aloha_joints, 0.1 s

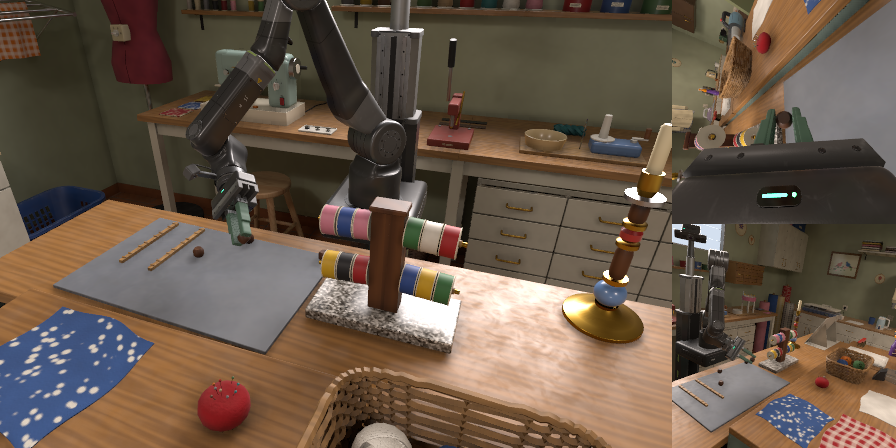R joints 40 39 96 79 61 111, 526 -161 117, 73 51 -45, -2 -65 -76, 23. Torso joints 406. Base. Camera 1212 255 570, -84 -27 -48, -31 95 0
[0.705, 0.677, 1.670, 1.381, 1.070, 1.932, 0.21, 0.406, 0.000, 0.000, 0.000]

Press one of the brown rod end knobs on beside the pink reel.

[0.685, 0.696, 1.694, 1.492, 1.213, 2.037, 0.00, 0.406, 0.000, 0.000, 0.000]
